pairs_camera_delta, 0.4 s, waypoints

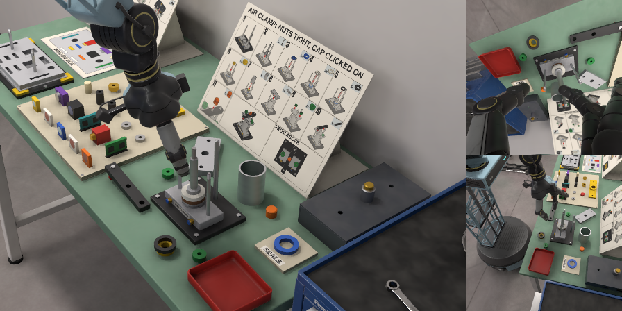R -107 -6 1307, 24 73 64, -30 -58 76, 55, tips 0 -40 176, 30 125 157, 0 38 178, -30 121 160. Base. Camera 981, 4 -80 -60

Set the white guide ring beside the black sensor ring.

position x=+21 y=-23 z=+44 rotation rx=-0.4 ry=+15.3 rz=+9.7 thumb thumb_x=+0 thumb_y=+0 thumb_z=+0 index index_x=+0 index_y=-2 index_z=+1 middle middle_x=+0 middle_y=+0 middle_z=+0 ring ring_x=+0 ring_y=+4 ring_z=-4 | base forward=+0 left=+0 turn_left=+0.0
